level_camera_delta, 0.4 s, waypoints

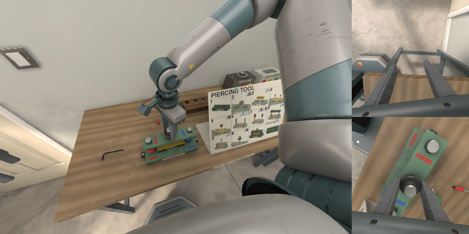R -26 412 278, 0 100 0, -62 0 78, 44. L -566 419 131, 0 100 0, -49 0 87, 60. Base. Head -17 48. Camera 1410, 0 75 66, 100 0 0

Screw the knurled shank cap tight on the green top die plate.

R499501500501494500511 L500500500 B500500500
